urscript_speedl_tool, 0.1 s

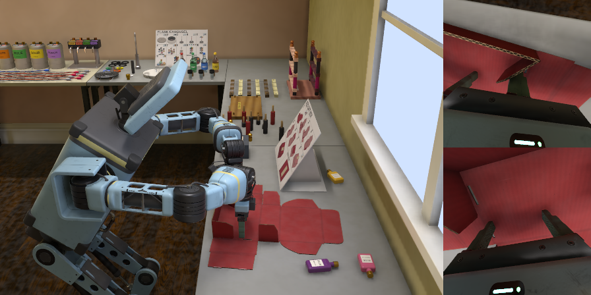R 57 995 1475, 0 100 0, 12 0 99, 99. L 27 979 1639, -2 99 -16, 11 16 98, 0. Base. Camera 1010, -1 42 91, 100 2 0

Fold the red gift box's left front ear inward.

speedl(in_tool([0.000, 0.000, 0.000, 0.00, 0.00, 0.00]), a=5) # right
rq_move(23) # right
speedl(in_tool([0.089, -0.102, 0.023, 0.55, -0.03, -0.01]), a=5) # left
rq_move(255) # left
set_base([0.000, 0.000, 0.00])
